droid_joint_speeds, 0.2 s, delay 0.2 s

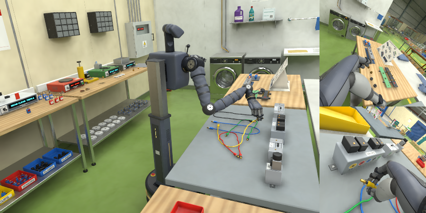R joints -16 27 45 109 -14 -109 83, 198 -653 80, -2 -13 -99, -61 -78 12, 10, tips 15 35 124, 23 59 125, 5 60 125, -10 41 57, -22 41 52. L joints 47 25 -42 140 18 -90 114, 480 4 385, 38 -81 -45, -91 -42 -2, 96, tips 15 12 123, 21 -106 124, 4 -106 125, -13 -107 122, -28 -104 102. Torso joints 791. Base. Camera -1370 -1366 778, 64 69 -33, 71 -70 -8

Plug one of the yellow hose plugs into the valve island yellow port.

[0.38, -0.34, 0.15, 0.00, -0.54, -0.01, 0.52, 1.00, 0.000, 0.000, 0.000, 0.000, 0.000, 0.000, 0.000, 0.000, 0.000, 0.000, 0.007, -0.003, 0.000, 0.000, 0.000, 0.00, 0.00, 0.00, 0.00, 0.00, 0.00, 0.00, 0.00, 0.000, 0.000, 0.000, 0.000, 0.000, 0.000, 0.000, 0.000, 0.000, 0.000, 0.000, 0.000, 0.000, 0.000, 0.000, -0.001, 0.000, 0.000, 0.00]
